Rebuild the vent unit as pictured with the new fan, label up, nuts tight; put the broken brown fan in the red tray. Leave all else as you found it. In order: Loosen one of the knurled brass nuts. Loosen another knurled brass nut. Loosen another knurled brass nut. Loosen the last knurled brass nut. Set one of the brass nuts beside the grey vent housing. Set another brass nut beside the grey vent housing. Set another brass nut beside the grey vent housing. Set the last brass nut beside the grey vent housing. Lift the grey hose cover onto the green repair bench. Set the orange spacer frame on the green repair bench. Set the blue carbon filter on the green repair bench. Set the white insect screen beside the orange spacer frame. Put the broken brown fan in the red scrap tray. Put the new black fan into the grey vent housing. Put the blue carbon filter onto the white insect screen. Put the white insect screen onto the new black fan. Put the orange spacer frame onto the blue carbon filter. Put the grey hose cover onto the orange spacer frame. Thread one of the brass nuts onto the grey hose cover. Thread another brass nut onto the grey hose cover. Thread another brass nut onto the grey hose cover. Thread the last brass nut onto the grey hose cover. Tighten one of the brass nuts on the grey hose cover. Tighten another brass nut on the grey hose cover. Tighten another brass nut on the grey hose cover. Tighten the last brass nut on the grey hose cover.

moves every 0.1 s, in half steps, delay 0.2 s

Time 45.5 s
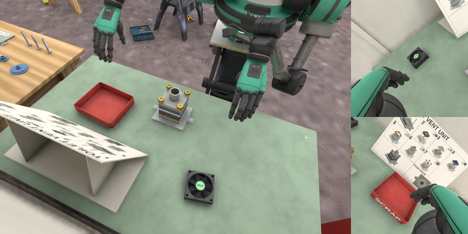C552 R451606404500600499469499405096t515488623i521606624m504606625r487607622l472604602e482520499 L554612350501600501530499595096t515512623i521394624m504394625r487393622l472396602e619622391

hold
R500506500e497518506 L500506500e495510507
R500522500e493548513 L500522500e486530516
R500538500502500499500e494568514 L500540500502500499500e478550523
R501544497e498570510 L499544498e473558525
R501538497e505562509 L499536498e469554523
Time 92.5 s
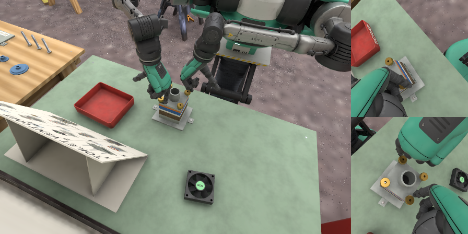C552 R487614366456588517581547465076t515488623i516614620m506543574r490540566l479539559e458571442 L529616367545588482580452464064t515512623i524411629m506456575r490460566l479461560e608562356

R445504485i499495502 L537502488i495482492
R467498479 Li496496498
R486496487 Li499504502
L502498504i500505502
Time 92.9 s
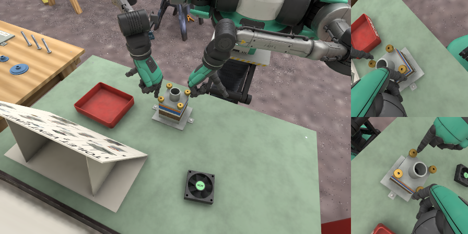C552 R477615368457588518581547465072t515488623i515605624m506543574r490540566l479539559e457571444 L535616361544588482581453466075t515512623i515388621m506456575r490460566l479461560e616563353

Li501504502
hold
hold
hold
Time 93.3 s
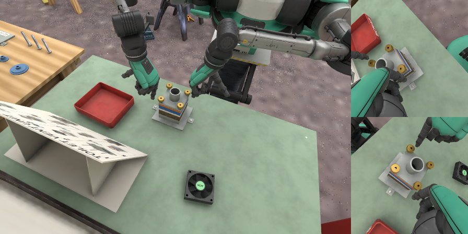C552 R476614367456588518581547465072t515488623i515605624m506543574r490540566l479539559e457571443 L535616361543588482581453466073t515512623i515393623m506456575r490460566l479461560e616563353

hold
hold
hold
R511498487 L495500530
R524498476498502501500e507492474 L487502554e482492505
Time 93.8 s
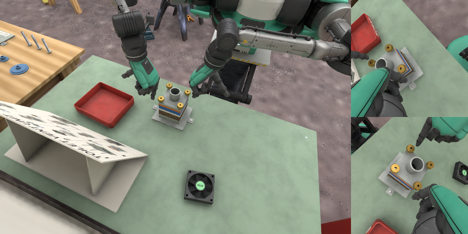C552 R476614367456588518581547465072t515488623i515605624m506543574r490540566l479539559e457571443 L535616361544588482581453466072t515512623i515395624m506456575r490460566l479461560e616563353

R543498478 L466502542e463492512
R554498492 L449500515e450498517
R540500520 L461498482e468502512
R514500545i504506498 L489498456499500503500i497494498e494504501
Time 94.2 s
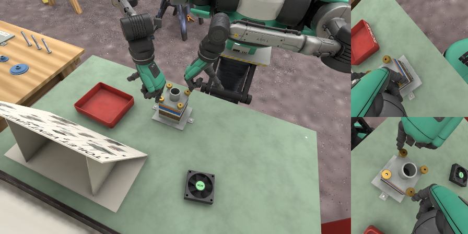C552 R484614362456588517580547463069t515488623i512601625m506543574r490540566l479539559e458570438 L529616369544588482581453466070t515512623i518399625m506456575r490460566l479461560e609562356

R477500543i505501500 L525498458e530502489
R450502521i505496503 L553502480i496503501e552500482
R456500484i501493503 L543500514i500509504
R485500458i499496502 L518502543i504512506
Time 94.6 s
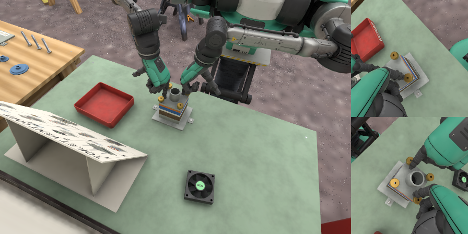C552 R483614369456588517581547464074t515488623i518611622m506543574r490540566l479539559e457570444 L530616363542589482582454466077t515512623i512384619m506456575r490460566l479461560e610562355

R525498462i499499500 L480502549i504507503
R550496488i498502499 L453498522i504498500
R541498522500500500500i499507498 L459498490i503490498
R518500547i502514496 L483496462i500479495
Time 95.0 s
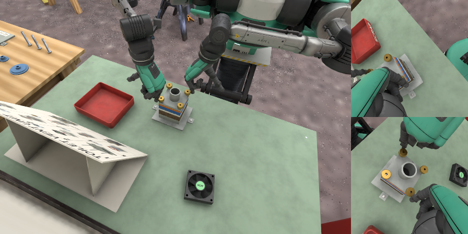C552 R483614362456588518580548463066t515488623i514593627m506543574r490540566l479539559e458570438 L530616368544588482581452466062t515512623i517414628m506456575r490460566l479461560e609562355

R480502544i506510497 L515496459i496472493
R447504520i505501500 L535496477i493471491e548494484
R453504484 L528500515i495477491e533490490
R479502459i499493503 L508502541i496485493
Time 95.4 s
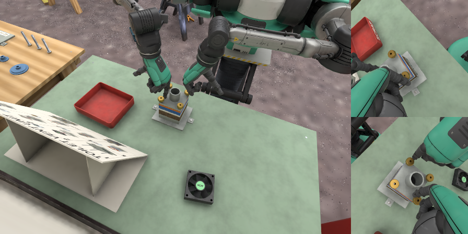C552 R484614369456588517580547463076t515488623i518613621m506543574r490540566l479539559e457570443 L532616363543588482581453465069t515512623i518400626m506456575r490460566l479461560e610563355

R517500460i491493502 L473500539
R543500474i485497501 L446500517i502485493
R536502504i484506497 L455500478
R516500526i486516495 L490502454i501507503
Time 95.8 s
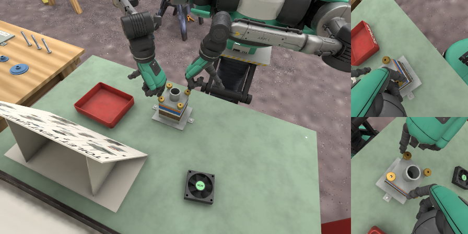C552 R484614365456588519581548466064t515488623i525590628m506543574r490540566l479539559e458571438 L528615370543588481581453466077t515512623i514384619m506456575r490460566l479461560e609562355

R484498526i489521493e491492543 L530500458i501511506
R461498511i493519492 L554498483i501510505
R465498480i494513493 L543498518i501508504
R487500457i496509495 L515502546i505511505
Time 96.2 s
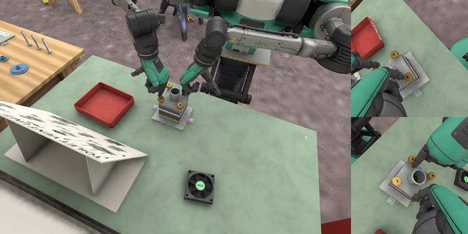C552 R481614369456588518581548465071t515488623i513604624m506543574r490540566l479539559e457570445 L532615362542589482582454467076t515512623i511386619m506456575r490460566l479461560e613562354

R524500463i499505498 L476502544i505505503e469494509
R547500487i502498502 L451498519i503500501e450494517
R537500519i504495504 L459498485i501494498e462500513
R509500543i505496503 L482498457i499488497
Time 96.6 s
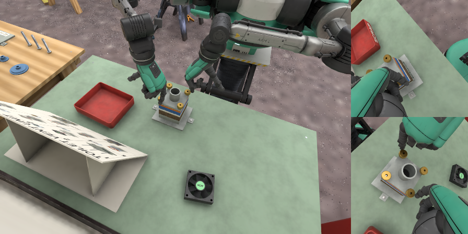C552 R483614362456588518580547464075t515488623i510611620m506543574r490540566l479539559e458571439 L531616369543588482582453466067t515512623i517406627m506456575r490460566l479461560e612562354

R472502537i503497502 L519500454i494489496
R448502513i502495502 L546500467i489495497
R460502475i500495502 L542504499i487504501
R491500453i500498501 L518504522i487512505
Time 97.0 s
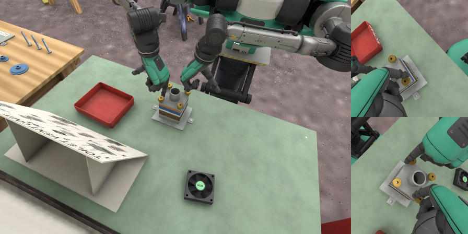C552 R480614370456588517580547463072t515488623i516606623m506543574r490540566l479539559e457571445 L531615365542589482581454463078t515512623i525382619m506456575r490460566l479461560e613562354

R528498459i499500500 L479502524i489510503
R548498484i499503499e507494474 L452500511i494508502e450492517
R540500520i500508497e498492505 L459498481i495502500
R517502545i504512497 L485498454i494496498
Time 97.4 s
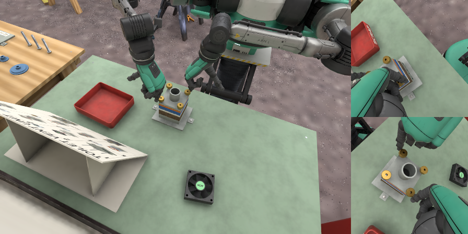C552 R483614362456588518580548463068t515488623i513598626m506543574r490540566l479539559e458571439 L531616369543589482581454464069t515512623i516400626m506456575r490460566l479461560e612562354

R490502546i506512497 L527498457i494501499
R472504537i508508498 L556496487i499501500
R478502509i509502500 L545494526i502497499
R495502482i510499502 L513496552i503495499
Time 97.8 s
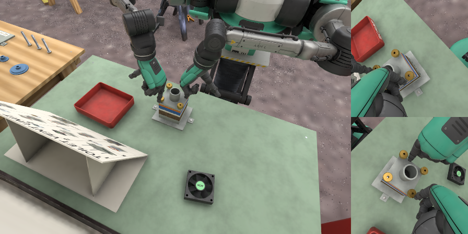C552 R481613365456588517579546459073t515488623i510609621m506543574r490540566l479539559e457570443 L530616361543589483581453465070t515512623i511399624m506456575r490460566l479461560e610562355

R526504476i511497503 L472498541i503495499e470492511
R548506489i508498502 L448500513i502496499e447492519
R546504524 L459500478
R526502554i507508498 L493500456
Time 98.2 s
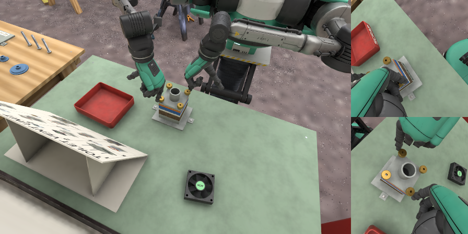C552 R483614363456588518579547461069t515488623i515600626m506543574r490540566l479539559e458570439 L528615369543588482581453465072t515512623i516395624m506456575r490460566l479461560e609561356

R481500546i505500500 L532498466
R450498517i498499500 L552500487
R449500493i495499500 L540502520
R465500480i495500499 L513500543i504501501
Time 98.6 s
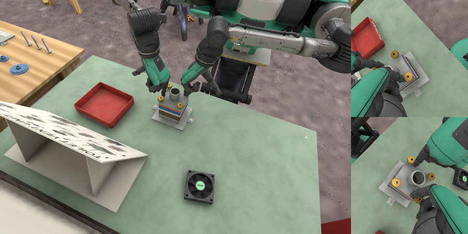C552 R481614370456588517580547463072t515488623i521605624m506543574r490540566l479539559e457571445 L532616362543589482582454467072t515512623i512394623m506456575r490460566l479461560e613562354

R484500486 L476498537
Ri498502499 L450498517e450494517
L459500478i499497499e462498513
L486500447i498498499e495502503
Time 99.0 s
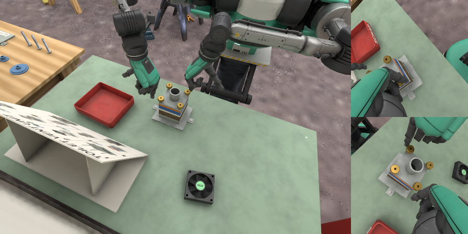C552 R476614367456588518580547464070t515488623i516602625m506543574r490540566l479539559e457571444 L529615369543589482582453465071t515512623i518396624m506456575r490460566l479461560e609562355

R501498497 L533500454e532500488
L565502478i499501500
L552500496
hold
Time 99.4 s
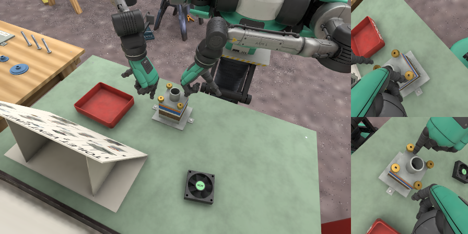C552 R476614367456588518580547464071t515488623i515604624m506543574r490540566l479539559e457571444 L533616361543589482582454466072t515512623i515395624m506456575r490460566l479461560e614562354

hold
Li500497499
hold
hold
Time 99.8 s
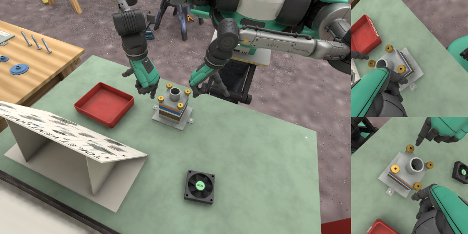C552 R476614367456588518580547464071t515488623i515604624m506543574r490540566l479539559e457571444 L535616361543589482582453466071t515512623i515397625m506456575r490460566l479461560e616562353

R511500486 L497498529
R520502474499498498500 L487498554499500498500
R540502477 L464498543
R552500491500500500500e506494477 L447498516
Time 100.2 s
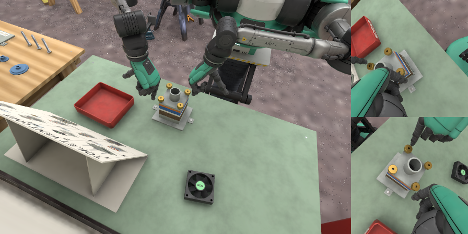C552 R478614364456588518581547464071t515488623i515604624m506543574r490540566l479539559e458571441 L534615367543588482581453466071t515512623i515396624m506456575r490460566l479461560e614562354

R540500520 L461498482
R514500545i503503499 L490500455i498498499
R474500541 L528500463e528496490
R447500520i502496502 L551500485
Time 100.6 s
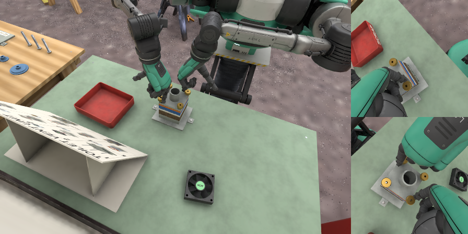C552 R486614365457588517581547464074t515488623i513609622m506543574r490540566l479539559e458571439 L526615366544588482581453466073t515512623i516393623m506456575r490460566l479461560e607562356

R458500484i499497501 L541500519i502502501
R487500457i499501499 L513502543i504500500
R524500463i499501499 L475500535
R547500487 L452498516i501496499
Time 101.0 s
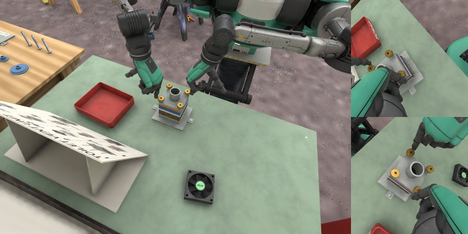C552 R479614364457588518581547464070t515488623i517603625m506543574r490540566l479539559e458571441 L533615367543588481581453466070t515512623i515398625m506456575r490460566l479461560e614561354

R538500521i500506498 L462498483
R512500545i502508498 L489498456i498493497
R477502543i505504499 L527500461i498498499e528496490
R448500522i503496502 L553500484i499500500
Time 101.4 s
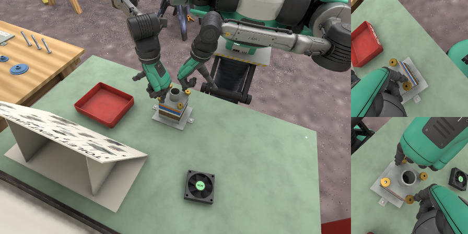C552 R486614366457589517581546464074t515488623i513611621m506543574r490540566l479539559e457571441 L526615365544588482581453466073t515512623i516392623m506456575r490460566l479461560e607562356

R457500486i499493503 L543502518i501501501
R482500460i496495502 L517502541i504500501
R504500469 L494500532
R516498487i498499500 L482500514
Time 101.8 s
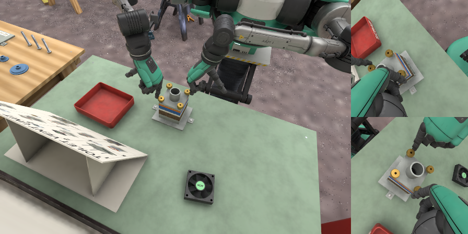C552 R479614366457588518581547464072t515488623i517606624m506543574r490540566l479539559e457571444 L534615366543588481582453466071t515512623i514396624m506456575r490460566l479461560e614561354

R521498496i499500500 L480500506
R522500500i500502499 L479500502
R521500502i501504499e501494497 L480500497i498496498
R521500510e499492503 L484500490
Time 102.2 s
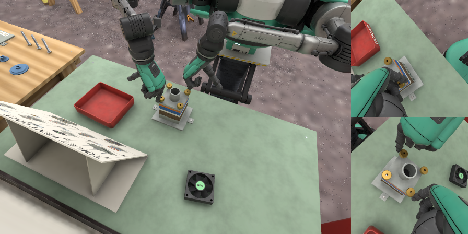C552 R482614363456588518580547464070t515488623i513602624m506543574r490540566l479539559e458571439 L530615369544588482581453466072t515512623i517395624m506456575r490460566l479461560e609562355

R518500518i504506498 L489498483
R510502524i505502500 L496498479i498499499
R500500527 L502500479i498500500
R491500527i502497501 L506502477i499501500
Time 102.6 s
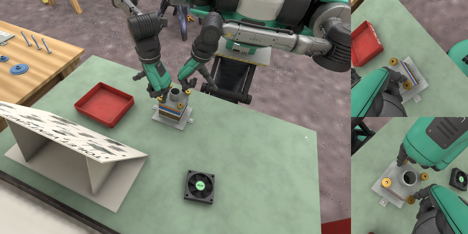C552 R486614365457588517581547464074t515488623i515609622m506543574r490540566l479539559e458570440 L527615366543588482581453466073t515512623i515392623m506456575r490460566l479461560e607562356

R488500524 L510500477
R485500523i499496501 L516500478i501502501
R475500517i498499501 L533498490e533492490
R466500504 L546498501i501501501
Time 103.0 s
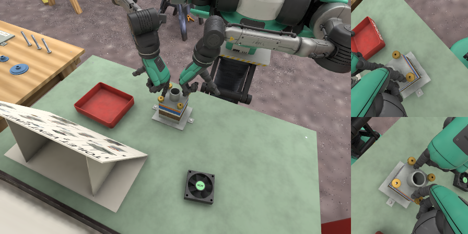C552 R484614370457588517581547464072t515488623i517606623m506543574r490540566l479539559e457570446 L529615361544588482581453466073t515512623i514393623m506456575r490460566l479461560e609563355

R465500484 L534498505
R470500468 L514500502
R481500476
R493500490
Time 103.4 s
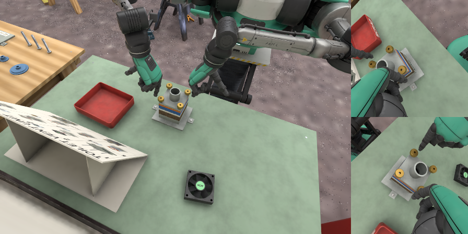C552 R477614368457588518581547464072t515488623i516605624m506543574r490540566l479539559e457571445 L535615362543588481581453466072t515512623i515395624m506456575r490460566l479461560e616562353

hold
hold
hold
hold
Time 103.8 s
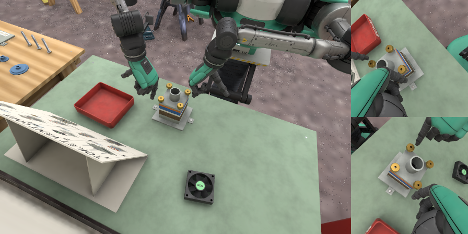C552 R476614367457588518581547464072t515488623i516605624m506543574r490540566l479539559e457571444 L535615362544588482581453466072t515512623i515395624m506456575r490460566l479461560e616562353

hold
R498500501
hold
hold
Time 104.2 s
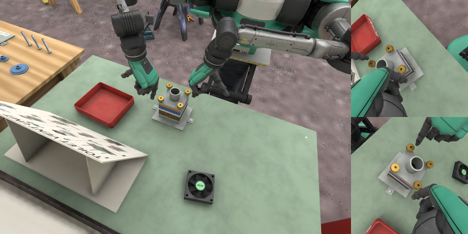C552 R476614367457588518581547464072t515488623i516605624m506543574r490540566l479539559e457571444 L535615361544588482581453466072t515512623i515395624m506456575r490460566l479461560e616562353

hold
L500500500
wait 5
Li501499500m500500501
Li503499500m499498515
Li506499500m498482537
Li507499500m500451546
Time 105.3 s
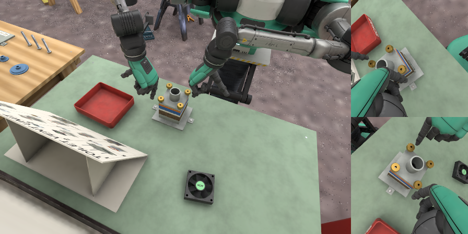C552 R475614367456588518581547464072t515488623i516605624m506543574r490540566l479539559e457571444 L535615361544588482581453466072t515512623i516395624m506457579r490460566l479461560e616562353

Lm501443532
Lm502462511
Li501500500m501481500
hold
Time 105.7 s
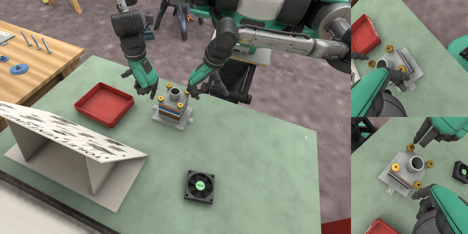C552 R475614367456588518581547464072t515488623i516605624m506543574r490540566l479539559e457571444 L535615361544588482581453466096t515512623i523394624m506405626r490460566l479461560e616562353

hold
hold
Rm500500501
Ri502500500m499502513
Ri505501501m499517537
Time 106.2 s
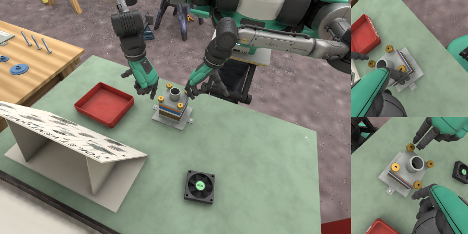C552 R475614367456588518581547464072t515488623i516605624m506543575r490540566l479539559e457571444 L535615361544588482581453466096t515512623i524394624m506394625r490460566l479461560e616562353

Ri507501500m499541546
Ri506500500m501552533
Ri503500500m501542512
Rm501525501
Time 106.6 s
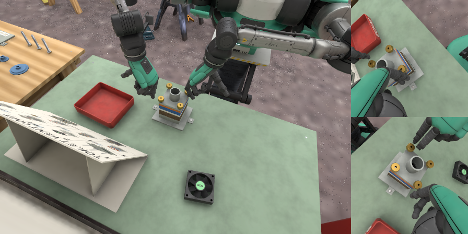C552 R475614367456588518581547464085t515488623i522604625m505571620r490540566l479539559e457571444 L535615361544588482581453466096t515512623i524394624m506394625r490460566l479461560e616562353

hold
Ri500501500m501500500 Li500502501m500501500
R500488500t500506501i500495500m500490500 L500490500t500494501i500510501m500507500
R502474499t500511501i500489500m500487500 L498474501t500489501i500515501m500512500
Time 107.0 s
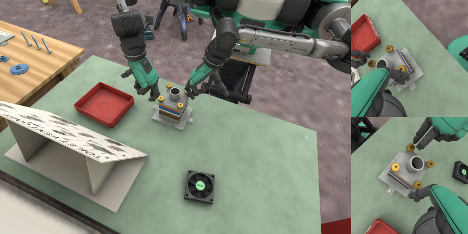C552 R475614367456588518581547464096t515488623i523603625m506605625r490540566l479539559e457571444 L535615361544588482581453466096t515512623i524394624m506394625r490460566l479461560e616562353

R508472498496508497500t500513501i500489500m500487500 L494472505504510503500t500488501i500512500m500513500
R516484496491522491500t500513500i500489499m500487500 L488484508509524509500t500487500i500510500m500513500
R523498493484536486500t500512500i500489500m500488500 L481498515516536514500t500488500i500512500m500512500
R531506491479548481500t500513500i500488500m500488500 L473506518521548519500t500487500i500512500m500512500
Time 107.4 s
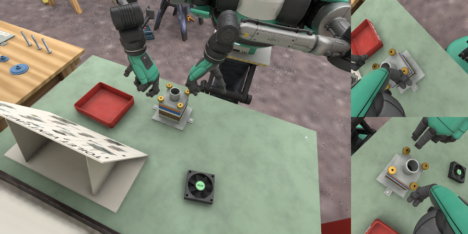C552 R477610366461590518579543457071t515502624i523589625m506587625r490540566l479539559e457570445 L533611362539590481579456458073t515498624i524411625m506409625r490460566l479461560e615562353

R536510491476554479500t500512500i501493500m500495500 L469510518524556519500t500488500i500510500m500511500
R537512490475556477500t500504500i500495500m500496500 L467512519524558519500t500496500i500505500m500505500e474538507
R537512490475556477500t500503500i500496500m500498500 L468512521524556521500t500497500m500504500e469534509
R538512491476556479500t500499500i500499500m500499500 L467512519524556521500t500497500
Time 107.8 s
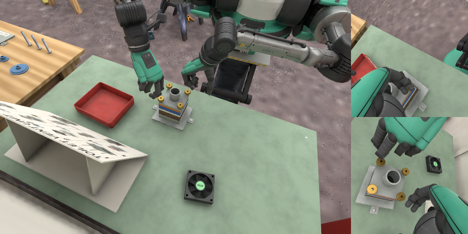C552 R485612364481597513560522423047t515516624i524578625m506577625r490540566l479539559e456571454 L526613366519597485560477424046t515484624i524424626m506423625r490460566l479461560e611570354

R535512493477550482500t501514498i500493499m500493499r500501498l500500499 L472512515521550519500t500494499i500504499m500503499r500500499l500500499
R527510495481540485500t500502500i500499500m500499500r500501500l500500501 L477510512516540514500t501481496i499511498m500509498r500500497l500500498e464518517
R519506497487526489500t500511498i500494499m500495499r500500499l500500499 L486506507511526508500t500496500i500502500m500502500r500500499l500499500e477502512
Rt499496501i500502501m500503501r500500501l500500501 L495502503505510504500t500505501i500496501m500497501r500500501l500500501
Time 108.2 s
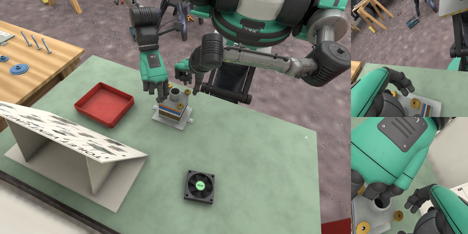C552 R492614361496600502533504406036t516522624i524573625m506573625r490540565l479539559e456572461 L520616370503600496533496406039t515480624i524427625m506426624r490460566l479461559e605576357

hold
hold
R500500500500504500500t500501500i500499500m500499500 L500502500500502500500t499500500i500501500m500500501
R500512500500518500500t500506500i500494500m500495500 L502512499500516500500t500495500i500505500m500504500e485490506
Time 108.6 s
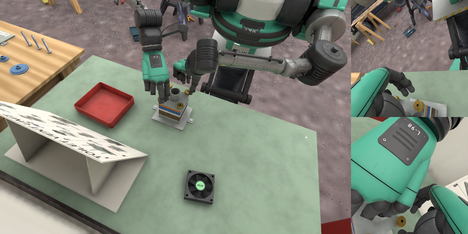C552 R494615361500600499525499403039t515520624i524574626m506575625r490540566l479539560e456572463 L518616371500600500526500403040t515480624i523426625m506425625r490460566l478461560e602576358

R503522501500530500500m500495500 L504524498502530499500i500505500m500505500e477480512
R503522501500522500500t500505500i500494500m500495500 L504524498500522500500t500496500i500505500m500506500e481484507
R501520502t500505500i500493500m500495500 L502518499499508498500t500496500i500505500m500505500e493492504
Rt500504500i500494500m500495500 L500510500i500505500m500505500
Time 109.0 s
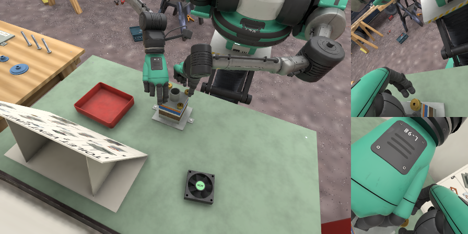C552 R494619361500600499510499401028t515526625i524568626m506570625r490541566l479539560e456572463 L519620370500600500512500401031t515476624i523431625m506430625r490460566l478461560e599574360

R500502500t500505500i500493500m500495500 Lt500496500i500505500m500505500
Rt500504500i500493500m500495500 Lt500496500i500505500m500505500
Rt500504500i500497500m500495500 Lt500496500i500506500m500505500
Rt500500499i500499499m500494500 Lt500496500i500506500m500505500
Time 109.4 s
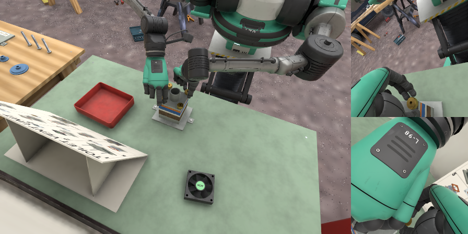C552 R494620361500600499510499401017t515530625i524561626m506563626r490541566l479539560e456573463 L519622370501600500511500401020t515472624i523437626m506436626r490460566l478461560e598573360

Rt501505498i499494498m500498499l500500499 Lt500496500i500502500m500500499
Rt501512496i499491497m500496497r500500497l500500498 Lt500495498i500503498m500503498r500500499l501500499
Rt501517495i498489497m500494496l501500497 Lt501489496i499506497m500506497r500500497l501500497
Rt501513497i498491498m500495498r500500497 Lm500507498
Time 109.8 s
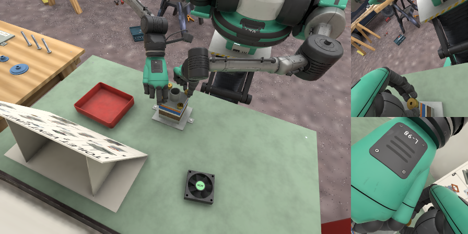C552 R494620361500600499510499401015t515531624i524560626m506562626r490541566l478539559e456573463 L519622371501600500511500401016t515470625i524440626m506437626r490460566l478461560e598573360

R500500500500496500500r500500497l501501497 L502498499500496500500r500500497l501500497
R500500500500480500500i498491497r500500497 L502498499501478502500r500500497l501499497
R501498502500460500500r500500497l500500498 L500500500501460502500t501490497m499507497
R501500502500446500500t502513496m499494497r500500497l500500498 L500500500500448500500t501488497i498507498m499508497r500500497l500500498
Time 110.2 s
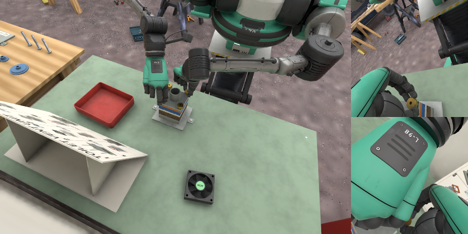C552 R494620361500600499513499401014t515532624i524560627m507562625r490540562l479540556e456573463 L519621370501600500514500401014t515469624i524441625m506438626r490460562l479461556e599573360

R500500500500442500500t502515496i498490497m499493497l500500498 L500498500500440500500t502486496i498508497m500508496l500500498
R498498501500440500500t502516495i498489496r500501497l500501498 L500498500500438500500m500509496r500499497l500500498
R498498501500440500500t502517494m500493497l500501498e499498476 L502498499501440502500l500499498
R500498500500446500500 L502498499499446503500t501485496m500508497r500499498
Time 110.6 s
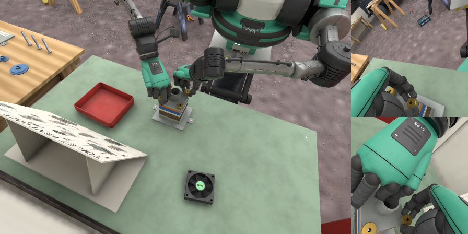C552 R494620361500600499555499417013t515532624i524560626m506561625r490541558l479540553e456573461 L519622371501600500556500417014t516468624i524441625m506439625r490460559l479460553e612574354

R500498500500454500500m500492497r499501499l500501499 L503496501498454501500
R500498500500470500500 L501494502500470500500
R500492500501486502500t503514496i498490497m500494498r499501499 L500492500500486500500r500499499l500499499
R499488503t503513497i498491497r500501499 L502490499t500488496i499507498m499507497
